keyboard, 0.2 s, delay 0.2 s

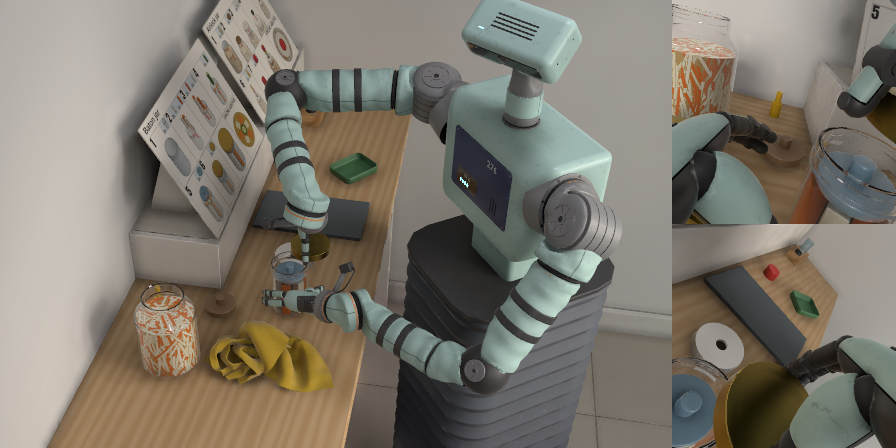R -35 1202 1474, 0 100 3, 16 -3 99, 81, tips 12 -10 103, 18 88 105, 3 86 105. L -69 1289 1425, -17 50 85, 98 1 19, 81, tips 13 19 98, 18 -98 99, 3 -98 100. Base. Camera 1383, 1 61 79, 100 -2 0

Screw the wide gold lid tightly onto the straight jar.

R> x10 L> a3 f9 w15 thumb 0 -3 2 index 0 -1 0
